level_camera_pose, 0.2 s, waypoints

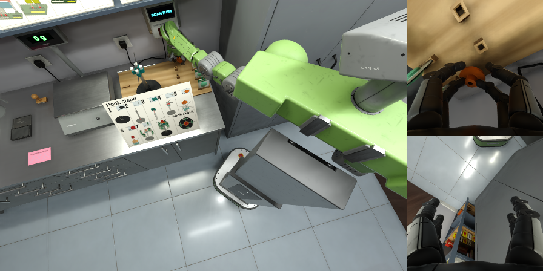R 830 890 514, 0 100 0, -81 0 58, 126, tips 18 -74 147, 18 74 147, -18 74 147, -18 -74 147. L -177 972 826, 3 99 15, -95 -2 32, 35, tips 18 26 147, 18 -25 147, -18 -25 148, -18 9 143. Base. Camera 1032, -2 95 31, 100 2 0
R707722378500600500419500558126t500500500i500500500m500500500r500500500 L456743456503599515405498532035t500500500i500500500m500500500r500500500 B500500500

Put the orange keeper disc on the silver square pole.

L456741456504599515405499532035m500509498r500492497
